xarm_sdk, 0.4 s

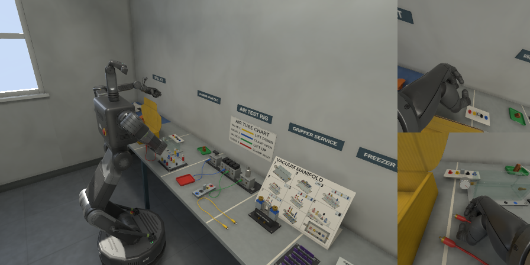R 342 261 -3, 15 51 -84, 96 -29 0, 11, tips 17 28 106, 18 66 107, 7 43 75, -10 40 66, -22 39 59. L 514 446 370, 39 -66 -64, -86 -50 -1, 7, tips 18 -31 107, 18 -63 108, 6 -43 74, -10 -41 66, -21 -39 60. Base. Camera -371 -1340 924, 55 73 -41, 81 -59 3
right.set_servo_cartesian([341.8, 260.8, -2.6, -179.9, -32.4, 73.0])
right.set_gripper_position(99)
right.move_thumb(17.2, 28.3, 106.4)
right.move_index(17.7, 65.5, 107.4)
right.move_middle(6.7, 43.5, 74.5)
right.move_ring(-10.1, 40.0, 65.9)
right.move_little(-21.6, 38.6, 59.4)
left.set_servo_cartesian([514.1, 446.1, 370.3, -179.5, -50.5, -60.1])
left.set_gripper_position(66)
left.move_thumb(17.8, -30.8, 106.6)
left.move_index(17.6, -63.4, 107.9)
left.move_middle(6.4, -43.2, 73.8)
left.move_ring(-9.8, -40.7, 65.5)
left.move_little(-21.4, -39.0, 59.8)
base.move(0.0, 0.0, 0.0)

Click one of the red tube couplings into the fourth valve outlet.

right.set_servo_cartesian([342.4, 260.9, -3.6, -179.9, -32.3, 73.0])
right.set_gripper_position(24)
right.move_thumb(17.2, 33.3, 106.4)
right.move_index(18.8, 57.8, 107.5)
right.move_middle(6.7, 43.5, 74.6)
right.move_ring(-10.2, 40.2, 65.5)
right.move_little(-21.5, 39.2, 59.1)
left.set_servo_cartesian([514.1, 446.3, 370.3, -179.4, -50.6, -60.1])
left.set_gripper_position(69)
left.move_thumb(17.9, -30.8, 106.6)
left.move_index(17.3, -63.4, 107.9)
left.move_middle(6.4, -43.3, 74.0)
left.move_ring(-9.8, -40.7, 65.7)
left.move_little(-21.1, -39.0, 59.8)
base.move(0.0, 0.1, 0.0)
